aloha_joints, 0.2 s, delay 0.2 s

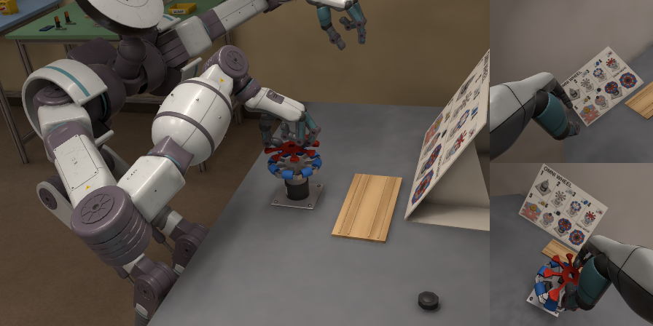R joints 117 38 -66 132 58 -97 75, 615 0 148, 3 6 -100, 98 20 4, 25, tips 25 27 134, 25 89 136, 9 56 80. L joints 150 79 -84 133 66 -79 55, 640 330 302, 32 7 -94, -95 0 -32, 22, tips 21 -29 153, 22 -87 155, 9 -55 92. Torso joints 286. Camera 1196 -1035 815, -49 71 -50, 85 50 -13
[2.612, 1.373, -1.465, 2.326, 1.150, -1.375, 0.965, 0.18, 0.021, -0.029, 0.153, 0.022, -0.087, 0.155, 0.009, -0.055, 0.092, 2.035, 0.660, -1.159, 2.310, 1.010, -1.690, 1.309, 0.21, 0.025, 0.027, 0.134, 0.025, 0.089, 0.136, 0.009, 0.056, 0.080, 0.286]

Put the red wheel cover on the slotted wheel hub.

[2.611, 1.375, -1.466, 2.326, 1.150, -1.371, 0.964, 0.19, 0.021, -0.028, 0.153, 0.022, -0.086, 0.154, 0.009, -0.055, 0.092, 2.026, 0.632, -1.173, 2.301, 1.001, -1.693, 1.323, 0.08, 0.025, 0.039, 0.130, 0.027, 0.077, 0.131, 0.009, 0.056, 0.080, 0.286]
